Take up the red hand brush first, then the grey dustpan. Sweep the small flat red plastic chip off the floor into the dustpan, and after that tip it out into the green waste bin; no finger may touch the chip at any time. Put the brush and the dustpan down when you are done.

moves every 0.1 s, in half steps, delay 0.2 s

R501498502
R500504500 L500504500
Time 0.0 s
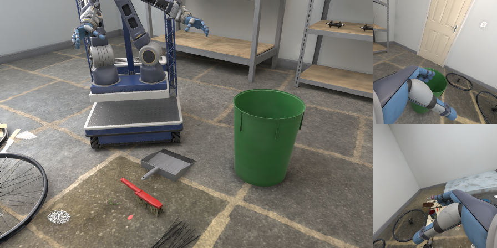C530 R406563527563533430426498433081t513490603i518589604m503590605r489590602e375522651 L512575614496539408400492501081t513510603i518411604m503411605r489410602e412529654

R498518501e500518500 L500518503e500518500
R500532503e500536503 L500532503e497536500
R501534502e500542503 L500536500e497542500
R500524500e500530500 L500524500e497530500
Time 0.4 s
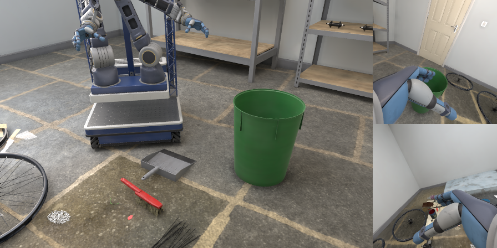C530 R406567527563533430426498433081t513490603i518589604m503590605r489590602e375526651 L512579614496539408400492501081t513510603i518411604m503411605r489410602e412533654

hold
hold
hold
hold
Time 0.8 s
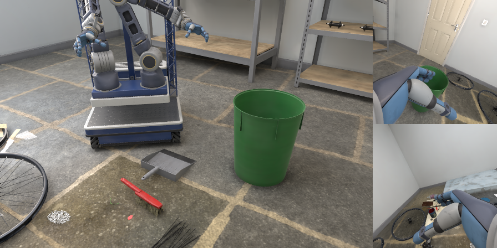C530 R406570527563533430426498433081t513490603i518589604m503590605r489590602e375530651 L512582614496539408400492501081t513510603i518411604m503411605r489410602e412537654

hold
R501512502501500502500t500505501i500495501m500495500r500495500 L499504496500504500500t500496501i500505501m500505500r500505500
R503528500504500505500 L499510488500510500500
R507550500508498507500i500495501m500495500r500495500 L499518478501518502500i500505501m500505500r500505500
R512568499510496507500t500505501m500499500 L497524470503524500500t500495501m500501500r500503500
